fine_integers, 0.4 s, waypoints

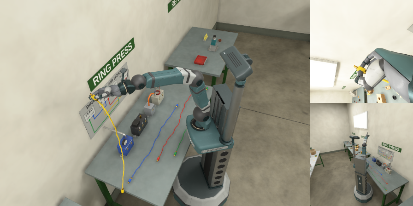R 670 214 795, 62 74 26, 77 -49 -41, 3, tips 17 33 107, 19 58 108, 6 45 63. Base. Camera 477 1004 1473, -8 -71 -70, -98 17 -7
66994,21382,79500,-14460,-3270,-15285,292,1736,3337,10670,1853,5750,10785,638,4509,6289,0,0,0

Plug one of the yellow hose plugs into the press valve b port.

63095,22554,79429,-14870,-3374,-14551,0,1937,5375,9157,2455,3222,8766,640,4507,6299,-22,0,1
